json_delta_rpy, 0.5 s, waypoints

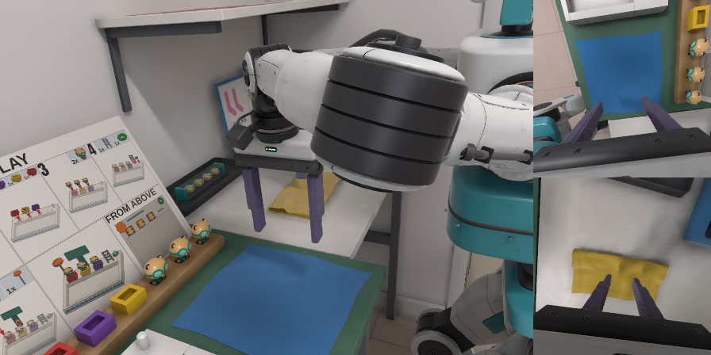R 477 -88 62, 0 0 -100, 9 -100 0, 50. L 363 268 116, 0 -8 -100, 100 1 0, 90. Base. Camera 110 786 459, 44 -80 -40, -89 -45 -8

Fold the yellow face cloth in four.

{"right": {"position": {"x": 4.4, "y": 11.1, "z": -40.1}, "rotation": {"roll": 0.1, "pitch": 0.3, "yaw": -0.8}, "grip": 0.42}, "left": {"position": {"x": 0.1, "y": -0.3, "z": -0.2}}, "base": {"forward": 0.0, "left": 0.1, "turn_left": 0.0}}
